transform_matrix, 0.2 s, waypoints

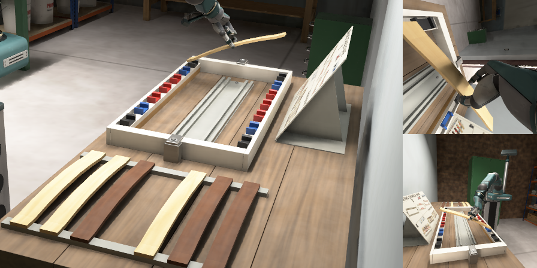R 676 -549 158, -2 -62 -78, 100 -1 -1, 20, tips 15 23 124, 15 70 125, 6 45 63. Base. Camera -1199 -936 649, 89 22 -40, 27 -96 7
matrix: 0.002 1.000 -0.016 0.676 0.784 -0.012 -0.621 -0.549 -0.621 -0.011 -0.784 0.158; gripper: 0.020; thumb: 0.015 0.023 0.124; index: 0.015 0.070 0.125; middle: 0.006 0.045 0.063
base: 0.000 0.000 0.000

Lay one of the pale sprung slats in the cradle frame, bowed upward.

matrix: 0.002 1.000 -0.017 0.675 0.784 -0.012 -0.621 -0.550 -0.621 -0.012 -0.784 0.158; gripper: 0.004; thumb: 0.016 0.039 0.121; index: 0.017 0.054 0.122
base: 0.041 0.000 0.001
